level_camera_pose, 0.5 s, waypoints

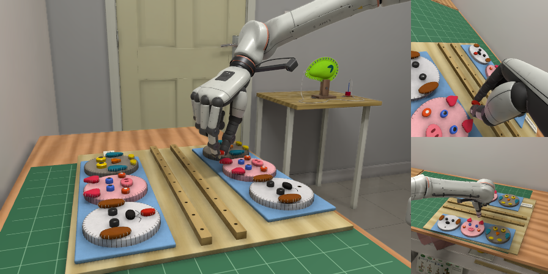R 37 239 783, -8 100 -6, -68 -10 -72, 0, tips 21 51 177, 23 82 178, 9 64 92, -14 60 81, -31 59 74. Base. Camera 321, 0 26 96, 100 -1 0
R509560446492600494432490428000t500500500i500500500m500500500r500500500l500500500 B500500500

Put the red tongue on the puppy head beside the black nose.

R532560431499600491483491402000t500506498i501494498l501500501
